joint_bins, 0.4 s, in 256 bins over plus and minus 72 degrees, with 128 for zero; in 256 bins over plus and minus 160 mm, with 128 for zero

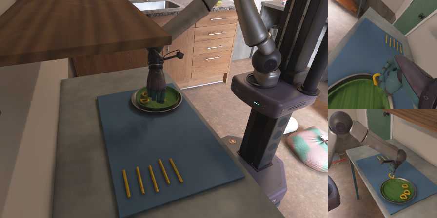R joints 28 35 5 93 40 61 -115, 524 -86 77, 1 0 -100, 36 93 0, 0, tips 17 36 106, 19 50 108, 7 44 69, -10 41 62, -21 40 56. Torso joints 554. Base. Camera 842 590 586, -36 -73 -59, -90 44 -1

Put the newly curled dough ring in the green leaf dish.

138 141 125 106 117 152 112 0 128 128 128 128 128 128 128 128 128 128 128 128 128 128 128 128 128 128 128
